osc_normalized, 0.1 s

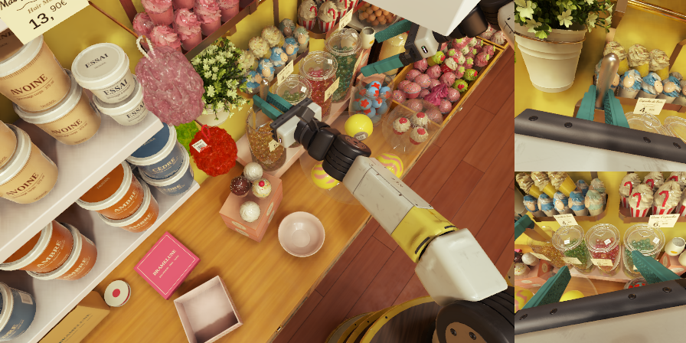R 511 -638 358, 74 2 -67, 3 -100 0, 110. L 713 -430 336, 91 -40 -14, -40 -92 -2, 17. Camera 448 10 934, 28 -38 -88, -89 -44 -9

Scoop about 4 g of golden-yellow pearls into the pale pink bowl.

[0.000, 0.000, 0.000, 0.000, 0.000, 0.000, -1.00, 0.008, -0.005, -0.018, 0.034, 0.049, 0.003, 1.00]
